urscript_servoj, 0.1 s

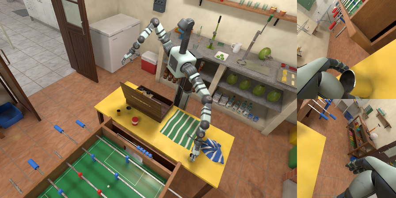R joints 155 28 16 116 27 -2 -19, 519 -246 319, 0 0 -100, 100 0 0, 81, tips 13 -10 103, 18 89 104, 3 90 105, -11 90 102. L joints 156 108 21 49 38 12 -92, 294 774 67, 0 1 -100, -58 -82 -1, 69, tips 13 1 104, 20 -80 105, 5 -80 106, -8 -34 55. Torso joints 809. Base. Camera 933 1158 1281, -32 -63 -71, -92 37 8
servoj([2.7116, 0.4952, 0.2813, 2.0297, 0.4787, -0.0275, -0.3238]) # right
rq_move(0) # right
set_thumb([0.013, -0.010, 0.103]) # right
set_index([0.018, 0.089, 0.104]) # right
set_middle([0.003, 0.090, 0.105]) # right
set_ring([-0.011, 0.090, 0.102]) # right
servoj([2.7279, 1.8839, 0.3674, 0.8576, 0.6686, 0.2010, -1.6010]) # left
rq_move(38) # left
set_thumb([0.013, 0.001, 0.104]) # left
set_index([0.020, -0.080, 0.105]) # left
set_middle([0.005, -0.080, 0.106]) # left
set_ring([-0.008, -0.034, 0.055]) # left
set_torso([0.809])
set_base([0.000, 0.000, 0.0000])

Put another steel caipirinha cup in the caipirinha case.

servoj([2.7128, 0.4960, 0.2807, 2.0311, 0.4788, -0.0271, -0.3240]) # right
servoj([2.7277, 1.8865, 0.3648, 0.8581, 0.6638, 0.1998, -1.6016]) # left
rq_move(39) # left
set_thumb([0.013, 0.001, 0.105]) # left
set_base([0.000, 0.000, 0.0001])
